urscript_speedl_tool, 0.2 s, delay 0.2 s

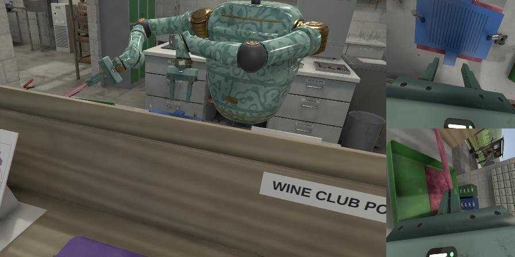R -399 359 1151, -80 47 -37, -51 -86 2, 3. L -26 377 1074, -4 98 -17, -96 1 28, 55. Base. Camera 527, 3 42 91, 100 -7 0

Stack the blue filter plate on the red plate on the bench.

speedl(in_tool([-0.046, 0.084, 0.083, 0.14, -0.44, 0.17]), a=5) # right
rq_move(255) # right
speedl(in_tool([0.000, 0.000, 0.000, 0.00, 0.00, 0.00]), a=5) # left
rq_move(128) # left
set_base([0.000, 0.000, 0.00])
